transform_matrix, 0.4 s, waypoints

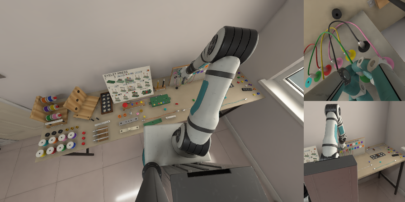R 649 -149 199, 47 9 -88, 86 16 48, 33, tips 0 28 100, 4 1 142, 12 21 149, -13 17 147, -6 1 144. Base. Camera 8 180 917, 48 -4 -88, -8 -100 0
matrix: -0.184 0.861 0.475 0.649 0.983 0.162 0.087 -0.149 -0.002 0.483 -0.876 0.199; gripper: 0.033; thumb: 0.000 0.028 0.100; index: 0.004 0.001 0.142; middle: 0.012 0.021 0.149; ring: -0.013 0.017 0.147; little: -0.006 0.001 0.144
base: 0.000 0.000 0.000

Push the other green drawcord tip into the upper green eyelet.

matrix: -0.187 0.857 0.481 0.655 0.982 0.162 0.092 -0.148 0.001 0.489 -0.872 0.199; gripper: 0.031; thumb: 0.000 0.028 0.101; index: -0.011 0.002 0.131; middle: 0.009 0.020 0.148; ring: -0.010 0.017 0.146; little: 0.008 0.002 0.134
